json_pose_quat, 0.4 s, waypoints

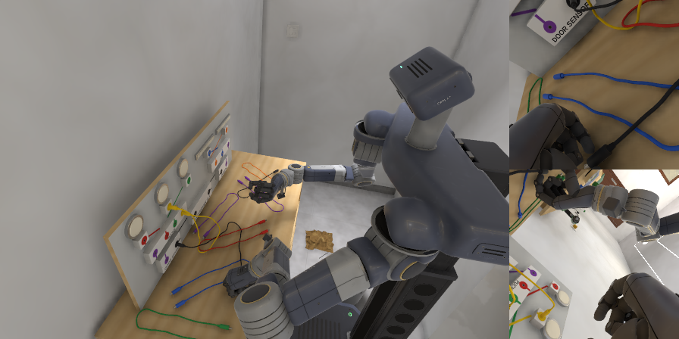R 472 -106 230, 93 32 19, -32 95 0, 11, tips 18 29 106, 18 65 108, 6 43 74, -10 40 66, -21 39 60. L 439 147 -3, -2 14 -99, -99 -15 0, 7, tips 17 -31 107, 18 -62 107, 7 -43 74, -10 -40 66, -21 -39 59. Base. Camera 302 626 878, 16 -79 -59, -98 -21 2
{"right": {"position": [0.472, -0.106, 0.230], "rotation": [0.762, -0.105, 0.626, 0.127], "gripper": 0.011, "thumb": [0.018, 0.029, 0.106], "index": [0.018, 0.065, 0.108], "middle": [0.006, 0.043, 0.074], "ring": [-0.010, 0.040, 0.066], "little": [-0.021, 0.039, 0.060]}, "left": {"position": [0.439, 0.147, -0.003], "rotation": [0.045, -0.755, 0.652, 0.054], "gripper": 0.007, "thumb": [0.017, -0.031, 0.107], "index": [0.018, -0.062, 0.107], "middle": [0.007, -0.043, 0.074], "ring": [-0.010, -0.040, 0.066], "little": [-0.021, -0.039, 0.059]}, "base": [0.000, 0.000, 0.000]}

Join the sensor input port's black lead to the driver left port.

{"right": {"position": [0.472, -0.106, 0.229], "thumb": [0.018, 0.028, 0.106], "index": [0.018, 0.066, 0.108]}, "left": {"position": [0.438, 0.147, -0.006], "rotation": [0.044, -0.755, 0.652, 0.054], "gripper": 0.001, "thumb": [0.017, -0.034, 0.107], "index": [0.018, -0.058, 0.108], "middle": [0.007, -0.043, 0.075]}}
